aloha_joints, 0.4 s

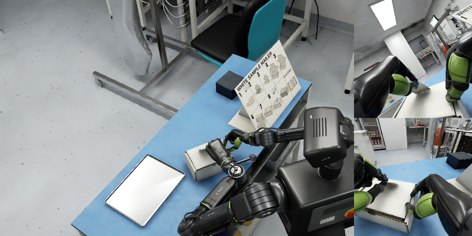R joints 62 10 -88 88 18 -46 106, 512 166 90, 5 63 -77, 99 6 11, 8, tips 19 31 123, 16 63 124, 7 44 68, -10 40 60, -21 40 55. L joints 18 48 -50 125 -41 -72 89, 503 236 144, 75 12 -65, -62 -22 -75, 0, tips 15 -41 124, 17 -50 125, 7 -45 62, -10 -44 55, -22 -42 50. Torso joints 454. Base. Camera -613 558 1593, 67 -11 -73, -27 -96 -11
[0.313, 0.833, -0.874, 2.175, -0.711, -1.252, 1.548, 0.00, 0.015, -0.041, 0.124, 0.017, -0.050, 0.125, 0.007, -0.045, 0.062, -0.010, -0.044, 0.055, -0.022, -0.042, 0.050, 1.090, 0.182, -1.528, 1.535, 0.311, -0.800, 1.850, 0.08, 0.019, 0.031, 0.123, 0.016, 0.063, 0.124, 0.007, 0.044, 0.068, -0.010, 0.040, 0.060, -0.021, 0.040, 0.055, 0.454, 0.000, 0.000, 0.000]

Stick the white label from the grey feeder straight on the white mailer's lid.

[0.314, 0.837, -0.871, 2.191, -0.638, -1.270, 1.506, 0.00, 0.018, -0.056, 0.118, 0.020, -0.035, 0.119, 0.007, -0.044, 0.063, -0.010, -0.043, 0.056, -0.022, -0.042, 0.050, 1.083, 0.177, -1.530, 1.523, 0.301, -0.800, 1.853, 0.16, 0.015, 0.025, 0.124, 0.015, 0.067, 0.125, 0.007, 0.043, 0.071, -0.010, 0.041, 0.063, -0.021, 0.039, 0.058, 0.454, 0.000, 0.000, 0.000]
